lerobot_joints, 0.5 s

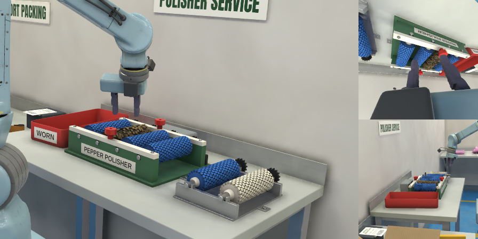R joints 47 -6 30 124 5 61 100, 401 -41 174, 24 17 -95, -57 82 0, 41. Torso joints 428. Camera -361 -811 404, 75 62 -22, 65 -76 7
{"j1.pos": 47.3, "j2.pos": -6.3, "j3.pos": 30.4, "j4.pos": 124.0, "j5.pos": 4.8, "j6.pos": 61.2, "j7.pos": 100.0, "grip.pos": 57, "t1.pos": 428.2}

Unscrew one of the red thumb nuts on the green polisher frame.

{"j1.pos": 34.2, "j2.pos": 7.4, "j3.pos": 45.9, "j4.pos": 117.5, "j5.pos": -23.7, "j6.pos": 65.3, "j7.pos": 151.9, "grip.pos": 57, "t1.pos": 428.2}
